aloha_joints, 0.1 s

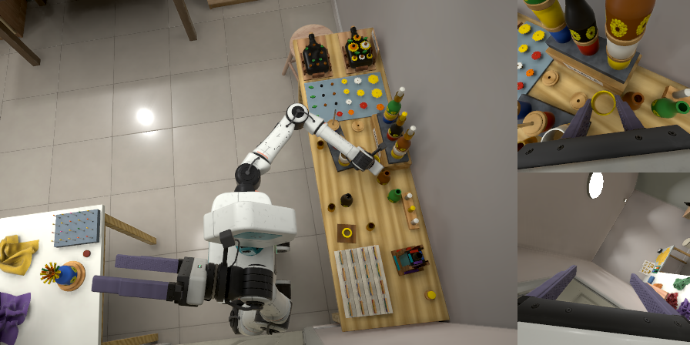R joints 156 -3 -15 30 10 69 -120, -105 -147 1023, -97 8 24, -20 36 -91, 128. L joints 85 57 -94 97 -121 80 87, 561 396 85, 33 31 -89, 69 -73 0, 53. Torso joints 310. Base. Camera 224 -209 1694, -10 33 -94, 99 0 -10
[1.480, 0.997, -1.633, 1.684, -2.111, 1.397, 1.523, 0.42, 2.728, -0.058, -0.257, 0.531, 0.173, 1.211, -2.102, 1.00, 0.310, 0.000, 0.000, 0.000]

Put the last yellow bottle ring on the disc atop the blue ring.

[1.573, 1.016, -1.606, 1.707, -2.042, 1.487, 1.475, 0.34, 2.717, -0.055, -0.257, 0.554, 0.173, 1.200, -2.104, 1.00, 0.311, 0.000, 0.000, 0.000]
